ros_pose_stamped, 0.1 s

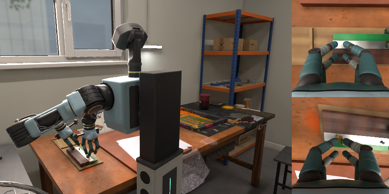R 270 120 53, 0 0 -100, 100 -5 0, 10, tips 19 -13 131, 19 13 131, -19 13 131, -19 -13 131. L 413 135 53, -8 -46 -88, -99 16 0, 11, tips 19 14 131, 19 -14 131, -19 -12 130, -19 13 131. Base. Camera -648 698 574, 66 -73 -21, -74 -67 0
right_pose: {position: {x: 0.2701, y: 0.1199, z: 0.0533}, orientation: {x: 0.724, y: 0.689, z: 0.000, w: 0.002}}
right_gripper: {position: 0.0104}
right_thumb: {thumb_x: 0.0189, thumb_y: -0.0134, thumb_z: 0.1313}
right_index: {index_x: 0.0186, index_y: 0.0131, index_z: 0.1309}
right_middle: {middle_x: -0.0186, middle_y: 0.0129, middle_z: 0.1313}
right_ring: {ring_x: -0.0186, ring_y: -0.0130, ring_z: 0.1313}
left_pose: {position: {x: 0.4127, y: 0.1353, z: 0.0534}, orientation: {x: 0.630, y: -0.739, z: 0.155, w: 0.184}}
left_gripper: {position: 0.0113}
left_thumb: {thumb_x: 0.0189, thumb_y: 0.0139, thumb_z: 0.1312}
left_index: {index_x: 0.0186, index_y: -0.0136, index_z: 0.1313}
left_middle: {middle_x: -0.0186, middle_y: -0.0119, middle_z: 0.1304}
left_ring: {ring_x: -0.0186, ring_y: 0.0132, ring_z: 0.1307}
base: {forward: 0.0000, left: 0.0000, turn_left: 0.000}

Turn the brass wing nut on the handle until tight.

right_pose: {position: {x: 0.2623, y: 0.1231, z: 0.0501}, orientation: {x: 0.864, y: 0.503, z: -0.001, w: 0.002}}
right_gripper: {position: 0.0106}
right_index: {index_x: 0.0186, index_y: 0.0134, index_z: 0.1316}
right_middle: {middle_x: -0.0186, middle_y: 0.0125, middle_z: 0.1313}
right_ring: {ring_x: -0.0186, ring_y: -0.0132, ring_z: 0.1317}
left_pose: {position: {x: 0.4126, y: 0.1352, z: 0.0457}, orientation: {x: 0.629, y: -0.739, z: 0.157, w: 0.185}}
left_gripper: {position: 0.0116}
left_thumb: {thumb_x: 0.0189, thumb_y: 0.0141, thumb_z: 0.1312}
left_index: {index_x: 0.0186, index_y: -0.0137, index_z: 0.1313}
left_middle: {middle_x: -0.0186, middle_y: -0.0145, middle_z: 0.1313}
left_ring: {ring_x: -0.0186, ring_y: 0.0182, ring_z: 0.1328}
base: {forward: 0.0001, left: 0.0001, turn_left: 0.000}
